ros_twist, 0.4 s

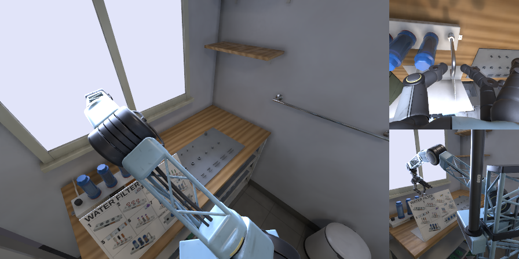R 641 501 1039, -18 -29 -94, 67 -74 10, 29, tips 0 -27 176, 30 124 157, 0 25 179, -30 119 162. Base. Camera 25 195 1636, 76 -8 -64, -10 -99 0

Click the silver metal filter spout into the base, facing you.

twist: {linear: {x: -0.065, y: -0.052, z: 0.174}, angular: {x: 0.00, y: 0.00, z: 0.00}}
gripper: {position: 0.029}
thumb: {thumb_x: 0.000, thumb_y: 0.000, thumb_z: 0.000}
index: {index_x: 0.000, index_y: 0.000, index_z: 0.000}
middle: {middle_x: 0.000, middle_y: 0.000, middle_z: 0.000}
ring: {ring_x: 0.000, ring_y: -0.006, ring_z: 0.005}
cmd_vel: {linear: {x: 0.000, y: 0.000}, angular: {z: 0.000}}
